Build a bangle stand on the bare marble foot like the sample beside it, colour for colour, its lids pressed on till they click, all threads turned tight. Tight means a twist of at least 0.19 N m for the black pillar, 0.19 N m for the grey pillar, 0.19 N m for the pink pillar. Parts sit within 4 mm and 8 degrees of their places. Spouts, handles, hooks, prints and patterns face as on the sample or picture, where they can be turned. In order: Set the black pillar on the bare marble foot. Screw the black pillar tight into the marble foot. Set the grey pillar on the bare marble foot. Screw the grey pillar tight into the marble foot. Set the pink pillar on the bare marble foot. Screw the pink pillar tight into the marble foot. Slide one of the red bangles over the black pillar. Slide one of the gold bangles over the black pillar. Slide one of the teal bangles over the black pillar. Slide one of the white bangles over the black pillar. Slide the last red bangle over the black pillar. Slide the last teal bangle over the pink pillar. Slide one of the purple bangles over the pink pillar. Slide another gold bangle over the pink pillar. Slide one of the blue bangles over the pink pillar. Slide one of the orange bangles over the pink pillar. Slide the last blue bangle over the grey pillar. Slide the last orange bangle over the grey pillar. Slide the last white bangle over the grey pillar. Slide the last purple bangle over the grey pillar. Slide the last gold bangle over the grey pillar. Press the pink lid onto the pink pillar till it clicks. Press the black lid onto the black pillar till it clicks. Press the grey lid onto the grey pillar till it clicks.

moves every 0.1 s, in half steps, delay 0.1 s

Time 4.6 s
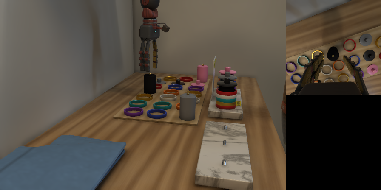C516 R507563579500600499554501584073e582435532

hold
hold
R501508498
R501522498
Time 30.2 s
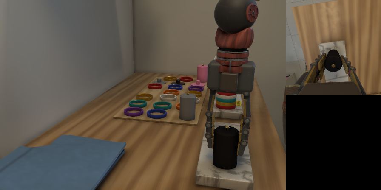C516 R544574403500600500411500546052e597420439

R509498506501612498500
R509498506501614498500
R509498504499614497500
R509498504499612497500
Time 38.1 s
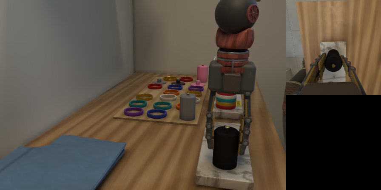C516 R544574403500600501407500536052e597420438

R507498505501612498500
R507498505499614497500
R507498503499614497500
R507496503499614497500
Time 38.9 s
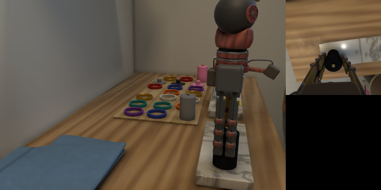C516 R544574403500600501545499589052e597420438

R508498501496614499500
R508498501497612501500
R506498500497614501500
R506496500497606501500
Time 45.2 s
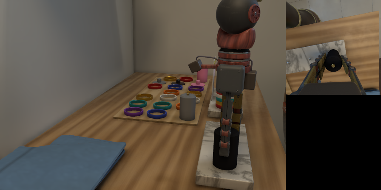C516 R544574403500600501451501413052e597420438

R505498504500610500500
R504498506500610500500
R504498506500610500500
R504498506500612500500
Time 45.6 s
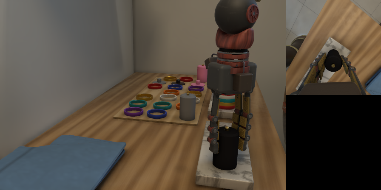C516 R544574403500600501403501474052e597421438

R506498507500612500500
R507498505500610500500
R507498505500610500500
R507498505500610500500
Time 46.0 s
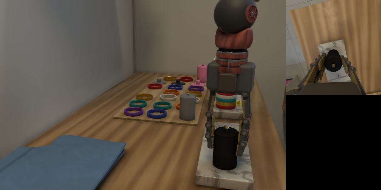C516 R544574403500600500415500552052e597421439

R509498506501610498500
R509498506501612498500
R509498504501612498500
R509498504499610497500
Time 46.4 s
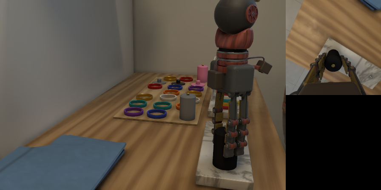C516 R544575403500600500480500598052e597420439

R507498503499610497500
R508498501499610497500
R508498501498610499500
R508498501498610499500
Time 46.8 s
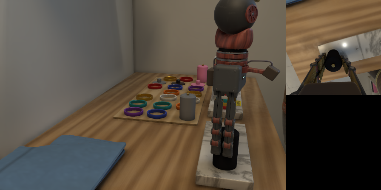C516 R544575403500600500557500582052e597421438

R508498501498612499500
R506498500498612499500
R506498500498610499500
R506498500497602501500
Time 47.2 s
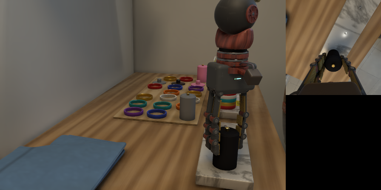C516 R544575404500600500599500516052e597421438

R506498500497588501500
R504498500498562499500
R506496502501534498500
hold
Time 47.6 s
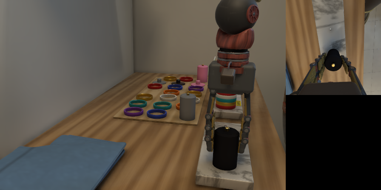C516 R544575403500600499594500465053e597420439

hold
R506498502500504500500
hold
hold
R506498502500502500521
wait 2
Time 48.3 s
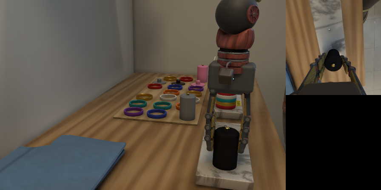C516 R544575403499600500593500462052e597420439

hold
hold
R502494501500502500500
hold
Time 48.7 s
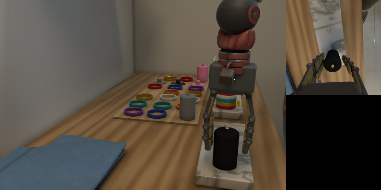C516 R545575403500600500592500461073e597420438

hold
R501490503
R502476501
R502454501
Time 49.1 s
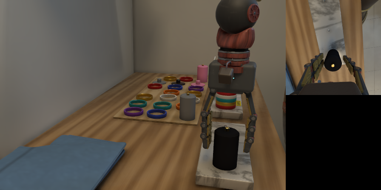C516 R544574403500600500592500461073e598420439

R504432501
R502426507500494500500
R500434515500484500500
R499454540500468500500
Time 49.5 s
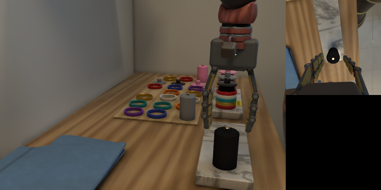C516 R544561404499600500593500464073e603413442

R494472575500454500500
R491486604501444498500
R489494620500438500500
R491500627502434501500
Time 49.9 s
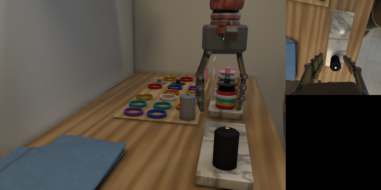C516 R543556421500600499600500499073e605407451

R492504630502434501500
R491506627502434501500
R491510627502434501500
R490510629504434501500
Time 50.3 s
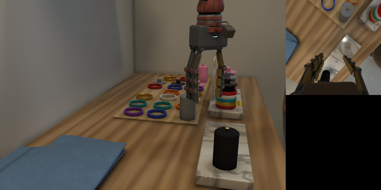C516 R540558452500600498586501551073e603405468

R490510629504434501500
R489508627504434501500
R490510623502434501500
R492510609502436501500
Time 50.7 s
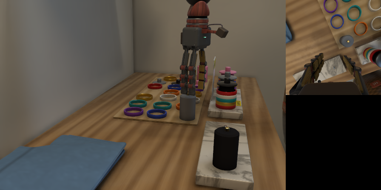C516 R538560475500600498557501582073e602406477

R494512588504438501500
R497510563504448501500
R497506540504462500500
R498502521503476499500
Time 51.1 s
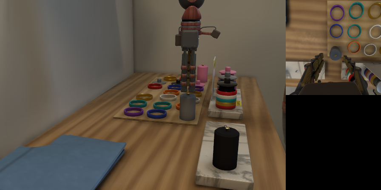C516 R537563492500600499519501598073e599408487

Re481498503
hold
hold
hold
